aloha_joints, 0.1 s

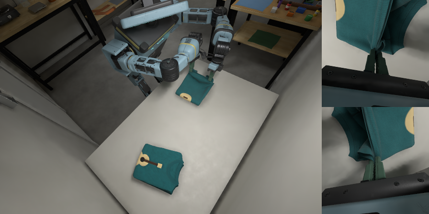R joints 125 -6 -93 97 91 -106 101, 390 47 910, 13 -33 -93, 0 -94 33, 3. L joints 120 28 -89 92 98 -73 -115, 538 45 909, 0 -33 -94, -2 94 -33, 5. Torso joints 369. Base. Camera 776 -616 1726, -40 32 -86, 78 61 -13
[2.089, 0.482, -1.554, 1.614, 1.714, -1.280, -2.013, 0.05, 2.176, -0.097, -1.632, 1.694, 1.587, -1.851, 1.757, 0.03, 0.369, 0.000, 0.000, 0.000]

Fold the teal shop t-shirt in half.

[2.066, 0.515, -1.570, 1.627, 1.715, -1.238, -2.042, 0.06, 2.154, -0.140, -1.660, 1.641, 1.571, -1.850, 1.746, 0.00, 0.370, 0.000, 0.000, 0.000]
